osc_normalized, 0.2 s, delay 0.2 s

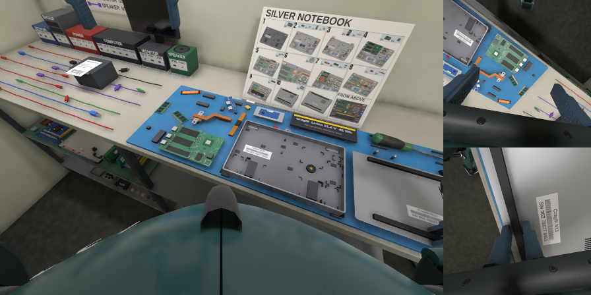R 187 -440 42, 0 0 -100, 92 -39 0, 18. L 398 125 356, 0 0 -100, 0 100 0, 110. Base. Head 0 52. Camera 105 0 437, 62 0 -78, 0 -100 0

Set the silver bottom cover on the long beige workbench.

[0.000, 0.000, 0.000, 0.000, 0.000, 0.000, 0.99, 0.000, 0.000, 0.000, 0.000, 0.000, 0.000, -1.00, 0.000, 0.000, 0.000, 0.000, 0.000]
